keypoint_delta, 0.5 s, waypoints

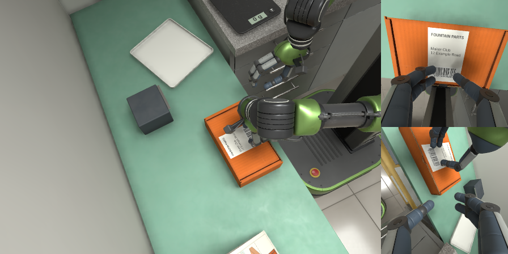R 111 712 431, -63 71 -31, -74 -67 -5, 39, tips 0 -29 145, 12 27 147, -12 27 147. L 72 761 301, 0 100 -1, -43 0 90, 32, tips 0 25 146, 12 -24 147, -12 -24 147. Base. Camera 1656, -12 91 39, 99 13 0

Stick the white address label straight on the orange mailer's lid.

R477485545504500490495498508t500500500i500500500m500500500 L509521504502499495498499504t500500500i500501500m500500500 B500500500
